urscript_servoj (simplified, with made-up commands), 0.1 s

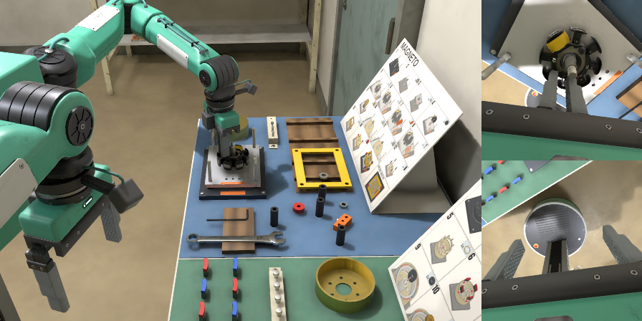R joints 109 40 -80 125 -65 99 -92, 404 -130 284, 0 0 -100, 0 -100 0, 110. L joints 73 100 -83 130 85 -80 76, 352 479 64, 0 0 -100, 70 -71 0, 12. Torso joints 577. Base. Camera 730 -471 731, -27 78 -57, 95 31 -2
right: servoj([1.9008, 0.7038, -1.4032, 2.1819, -1.1408, 1.7288, -1.6075])
right: rq_move(0)
left: servoj([1.2698, 1.7396, -1.4515, 2.2675, 1.4911, -1.3977, 1.3202])
left: rq_move(227)
set_torso([0.577])
set_base([0.000, 0.000, 0.0000])

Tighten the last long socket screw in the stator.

left: servoj([1.2522, 1.7370, -1.4378, 2.2686, 1.4904, -1.3958, 1.5814])
left: rq_move(254)
set_base([0.000, 0.000, 0.0001])
